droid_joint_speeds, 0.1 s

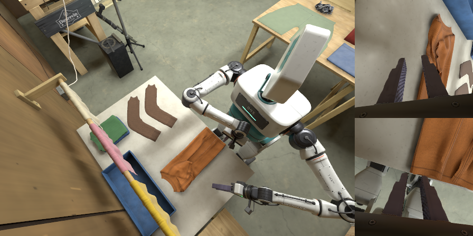R joints 95 1 -94 119 -87 89 99, 244 26 62, 3 -9 -100, 32 -94 9, 25. L joints 73 80 -91 126 75 -27 92, 464 195 66, 52 -56 -64, 44 -47 77, 30. Torso joints 281. Base. Camera 654 164 1152, -20 -37 -91, -84 54 -4

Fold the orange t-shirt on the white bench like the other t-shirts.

[0.00, 0.03, 0.00, 0.03, -0.01, 0.00, -0.04, 0.81, 0.01, 0.00, 0.00, 0.02, 0.04, -0.04, -0.12, 0.77, 0.000, 0.000, 0.000, 0.00]
